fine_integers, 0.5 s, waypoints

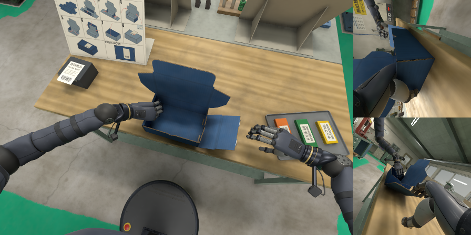R 477 -300 932, 17 59 -79, 22 76 61, 72, tips 15 3 124, 21 90 125, 5 90 125, -13 91 122, -27 91 109. L 530 129 879, 72 -2 -70, 2 100 0, 14, tips 15 -32 125, 21 -61 125, 4 -61 125, -12 -62 121, -27 -63 109. Base. Camera 254 -60 1527, 37 11 -92, 28 -96 -1
47741,-29992,93221,4104,28622,9735,7211,1460,286,12408,2105,9024,12548,453,8970,12529,-1252,9095,12184,-2739,9081,10865,52966,12867,87874,276,23407,-116,1409,1452,-3214,12463,2074,-6126,12507,379,-6121,12523,-1241,-6180,12118,-2749,-6343,10912,0,0,0

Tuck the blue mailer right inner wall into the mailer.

47828,-29719,90320,4163,28696,9674,7227,1477,248,12411,2102,9040,12547,456,8986,12531,-1250,9111,12184,-2762,9245,10897,52985,12886,87869,273,23405,-117,1364,1462,-3233,12460,2072,-6133,12506,380,-6140,12531,-1240,-6188,12115,-2766,-6363,10898,-5,-1,2
